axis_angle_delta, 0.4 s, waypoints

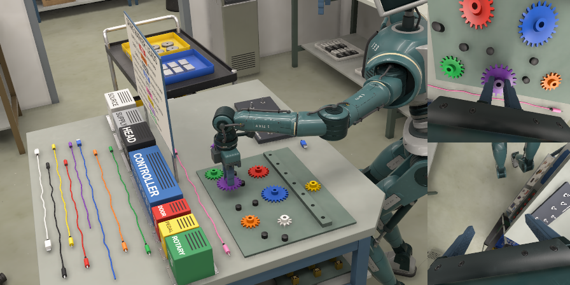R 355 -218 351, 0 0 -100, 0 100 0, 110. L 459 600 68, 1 0 -100, -65 76 -1, 21. Base. Camera -63 1774 986, 37 -77 -52, -92 -38 -8

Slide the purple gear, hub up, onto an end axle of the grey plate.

right position: 0.0 0.0 0.0
left position: 1.2 -8.5 2.4; rotation: -0.38 0.92 0.05 0.3; gripper: 0.0
